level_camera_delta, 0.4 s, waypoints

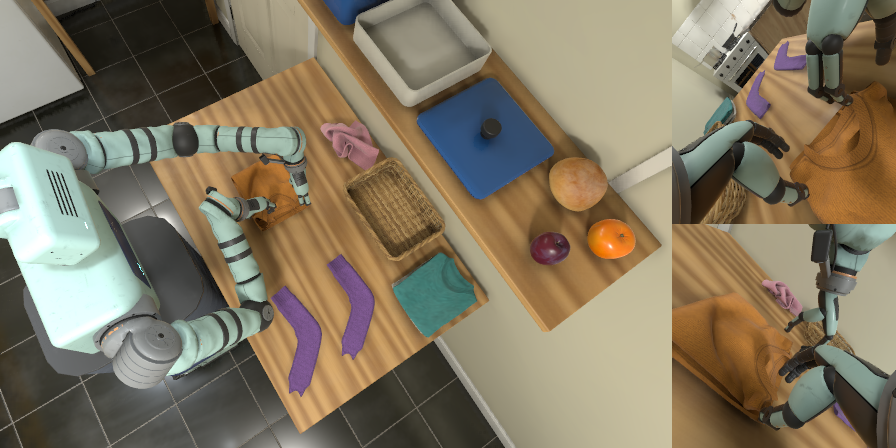R -140 1148 405, -1 100 -1, 89 1 45, 45, tips 13 10 104, 18 68 105, 3 68 105. L -26 1157 473, -5 99 9, -46 -10 88, 46, tips 12 -10 105, 18 -68 105, 3 -69 105. Base. Camera 1221, 7 95 31, 100 -8 0

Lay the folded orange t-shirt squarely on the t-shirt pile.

R505521521500524499502t500499500i500500500m500501500 L496514507502502500501t500500500i500500500m500499500 B500500500
